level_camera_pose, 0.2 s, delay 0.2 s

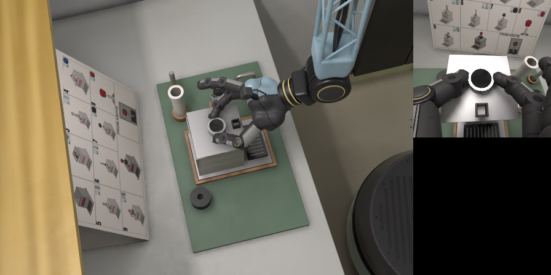R -48 1110 539, -82 57 -8, -14 -7 99, 34, tips 0 -31 175, 30 95 176, 0 26 178, -30 96 175. Camera 1307, -6 91 41, 100 7 0
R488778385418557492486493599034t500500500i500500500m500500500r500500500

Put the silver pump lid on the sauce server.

R486783388418557492486493599019t500523492m500465485r500499500
